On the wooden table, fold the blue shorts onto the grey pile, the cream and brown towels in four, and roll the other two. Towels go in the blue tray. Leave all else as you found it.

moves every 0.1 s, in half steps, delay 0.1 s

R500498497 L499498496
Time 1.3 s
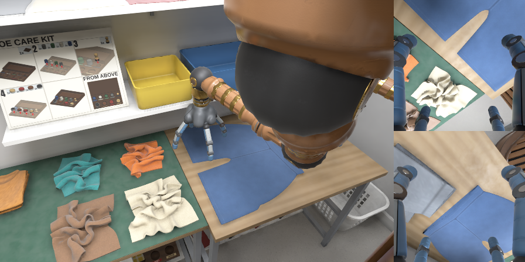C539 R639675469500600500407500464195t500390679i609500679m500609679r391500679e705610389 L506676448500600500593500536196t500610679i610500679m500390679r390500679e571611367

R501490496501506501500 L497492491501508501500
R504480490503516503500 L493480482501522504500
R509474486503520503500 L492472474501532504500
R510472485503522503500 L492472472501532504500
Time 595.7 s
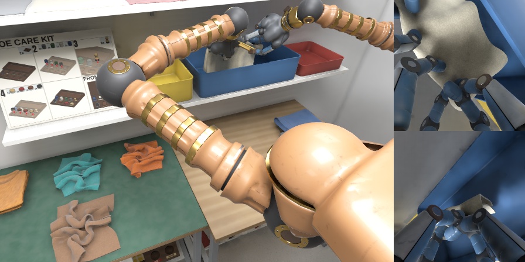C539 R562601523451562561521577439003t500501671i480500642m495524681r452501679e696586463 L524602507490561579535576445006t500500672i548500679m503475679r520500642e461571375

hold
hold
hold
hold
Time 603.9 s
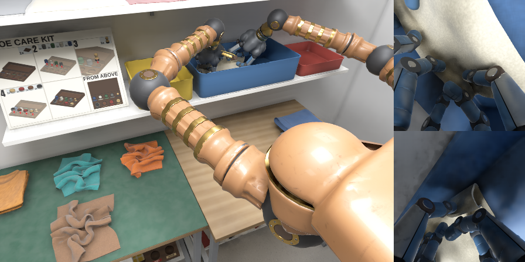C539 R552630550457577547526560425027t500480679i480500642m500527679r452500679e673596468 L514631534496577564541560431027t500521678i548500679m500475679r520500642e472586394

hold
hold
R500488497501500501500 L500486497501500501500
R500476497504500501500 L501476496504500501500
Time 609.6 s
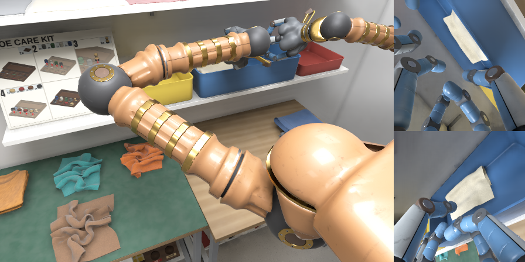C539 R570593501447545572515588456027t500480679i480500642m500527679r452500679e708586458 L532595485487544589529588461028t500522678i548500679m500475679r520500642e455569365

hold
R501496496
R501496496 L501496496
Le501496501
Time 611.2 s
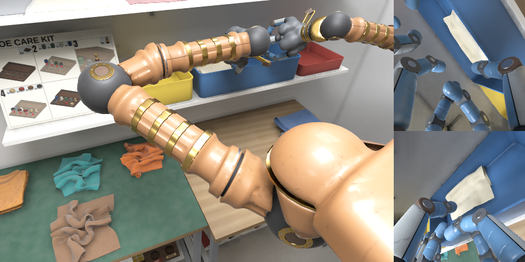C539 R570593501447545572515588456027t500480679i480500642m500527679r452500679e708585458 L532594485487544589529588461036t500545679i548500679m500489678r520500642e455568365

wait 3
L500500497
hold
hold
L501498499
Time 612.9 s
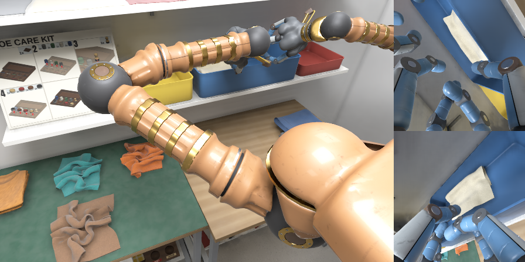C539 R570593501447545572515588456033t500491679i480500642m500544679r452500679e708585458 L532595485487544589529588461035t500545679i548500679m500491679r520500642e455568365

hold
hold
hold
R500500497
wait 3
R496500513497498503500 L496500513497502497500
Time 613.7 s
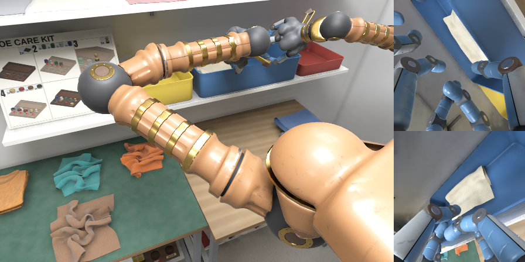C539 R570593501447545572515588456034t500491679i480500642m500545679r452500679e708586458 L532595485487544589529588461035t500545679i548500679m500491679r520500642e455569365

R490504527494494503500 L490502527494506494500
R488506534494492500500 L487504535496508493500e496518501
R488506531494494500500 L487504535497508494500
R488504528494494503500 L488504531496508496500
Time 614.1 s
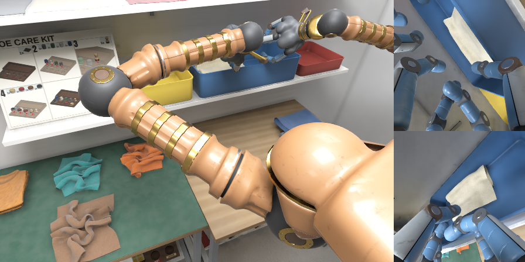C539 R568594506444547568516587453034t500491679i480500642m500545679r452500679e708588458 L531596491491547588530585458035t500545679i548500679m500491679r520500642e455571365

R488504528494494503500 L491504528494508494500
R490506527494494503500 L491504528496508493500
R490506527494494503500 L490504530497508494500e501516510
R490508527496494501500 L490506530496508496500e501508507
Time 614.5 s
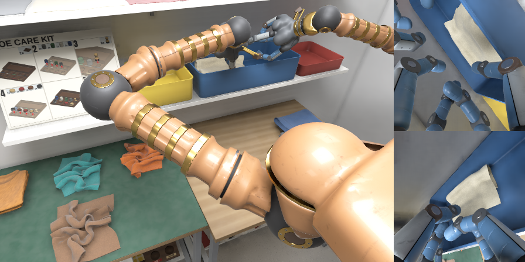C539 R565596513441550563517585450034t500491679i480500642m500545679r452500679e706591459 L529597498498550586531582453035t500545679i548500679m500491679r520500642e454574366

R490508527494494500500 L491508528496508496500
R491508525493496501500 L491508528497506494500
R490508524494496503500 L493508527497506494500
R491512523496494501500 L493510524496506496500
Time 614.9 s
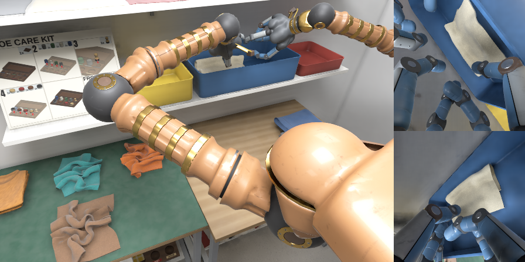C539 R563598519438552558519582446034t500491679i480500642m500545679r452500679e704593460 L526599505505553585532580448035t500545679i548500679m500491679r520500642e454577368

R493512521494496500500 L491514523496506496500
R491512520493496501500 L493514521496506496500
R491514520494496503500 L493512521496506496500e508510517
R494516517496498501500 L494514520496504496500
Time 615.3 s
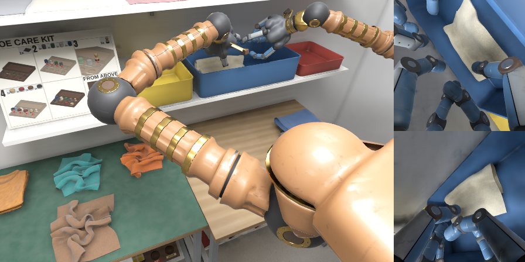C539 R560601525436555553520579443034t500491679i480500642m500545679r452500679e702595462 L525602511511556582532576444035t500545679i548500679m500491679r520500642e455580371

R494516514494498500500 L497518517497504497500
R494518514494496500500 L496520516496504499500
R494518514494496500500e486506505 L496518516496504499500e507508513
R494520511493498498500 L497520514496504499500e508516517
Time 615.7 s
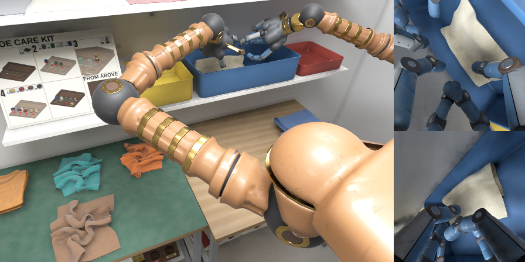C539 R558606529434557549522577440034t500491679i480500642m500545679r452500679e699598463 L524607516515558580532574440035t500545679i548500679m500491679r520500642e456583373

R496520507493500498500 L498520510494502497500e508518517
R497522508494500497500 L498522510494502497500
R497522506494500497500 L496522510494502500500
R497522506492500497500 L498524507493502498500
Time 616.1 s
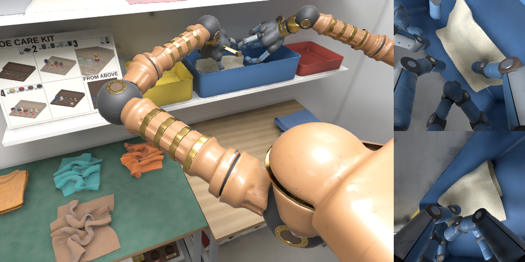C539 R557611532434560545523573436034t500491679i480500642m500545679r452500679e697598463 L523612519518561577532571437035t500545679i548500679m500491679r520500642e458585376

R496522504490500496500 L500522506493502498500
R496520504490500496500 L503522506492502500500
R497520503490500496500 L500522506490500501500
R499520501490502493500 L500522506489500500500
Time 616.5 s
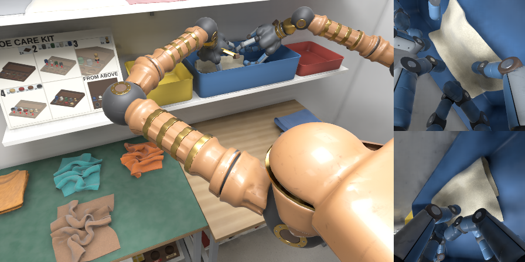C539 R556617533436565541525568431034t500491679i480500642m500545679r452500679e694599464 L523618521520566573531566432035t500545679i548500679m500491679r520500642e459587379

R499520501489502491500 L500520506489500500500e519498526
R497520503489502491500 L501518504487498501500
R497520500489502491500 L500518503486498503500
R499520499487504490500 L503516503484500501500
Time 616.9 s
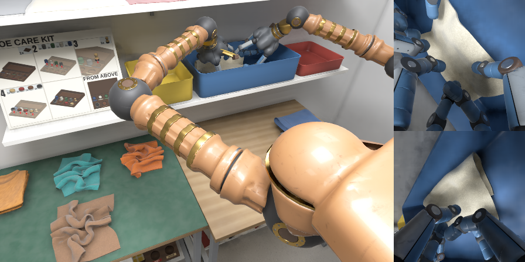C539 R556622534441572536528560425034t500491679i480500642m500545679r452500679e689599466 L523623523519572566531560426035t500545679i548500679m500491679r520500642e463586383

R500518500486504489500 L503514503482498501500
R497518500486502489500 L503514503480498503500
R497516500487504490500 L501514501482498501500
R499508499492502494500e473488504 L501508499490498501500
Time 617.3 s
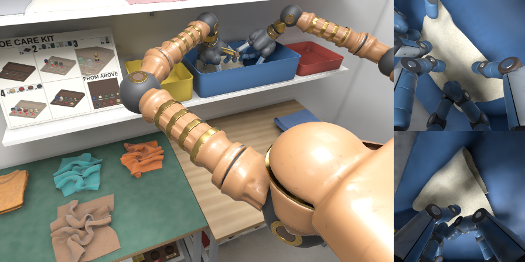C539 R556627534447580529531549419034t500491679i480500642m500545679r452500679e683597467 L523627524518581556531549419035t500545679i548500679m500491679r520500642e468585389

Re487492501 L500500497496500501500
L501496496
hold
hold
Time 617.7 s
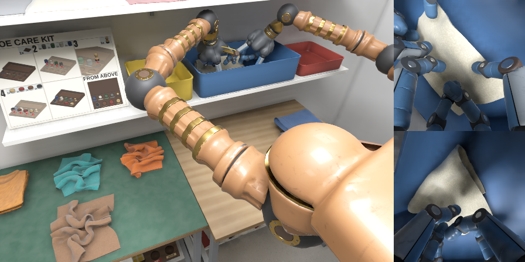C539 R555629534450582526531546417034t500491679i480500642m500545679r453500679e681595467 L523629524517584552531545416035t500545679i548500679m500491679r520500642e470585392

R499504499 L500504500
R500510500 L497510503
R500510500 L497510503
R500508500 L499508501e508504511
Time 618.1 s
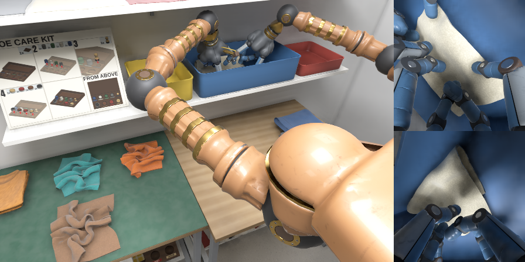C539 R555630535450582526531546417034t500491679i480500642m500545679r453500679e680595467 L523630525517584552531545416035t500545679i548500679m500491679r520500642e471585392

R500504497 L500504500
hold
hold
hold
